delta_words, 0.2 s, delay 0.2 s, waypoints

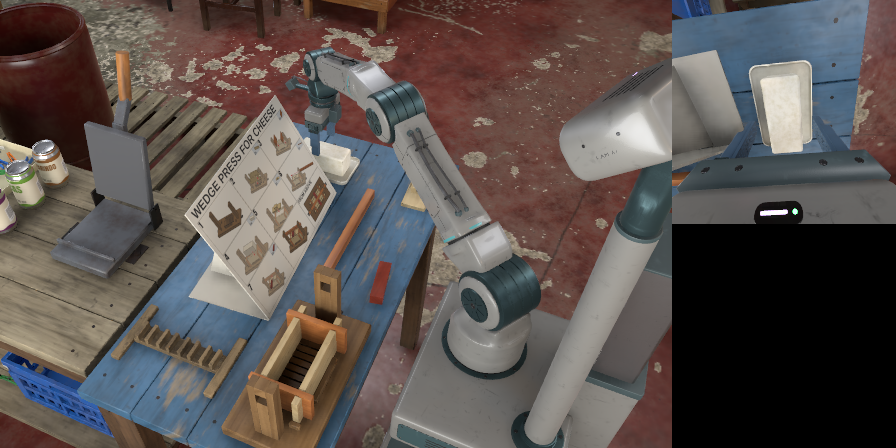R -34 1003 1300, 0 100 0, 42 0 91, 80. Base. Camera 1888, 0 71 70, 100 0 0

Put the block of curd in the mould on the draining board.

R right 1 down 18 near 1 B501500500
